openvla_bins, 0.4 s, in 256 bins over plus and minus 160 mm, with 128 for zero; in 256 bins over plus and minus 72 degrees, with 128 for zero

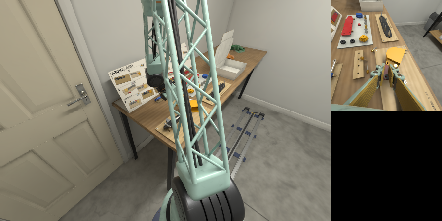R 122 -44 928, 53 38 76, 49 59 -64, 14. Base. Head -49 42. Camera 659, 0 -74 -67

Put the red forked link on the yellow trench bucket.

128 128 128 128 128 128 42 128 128 128 128 128
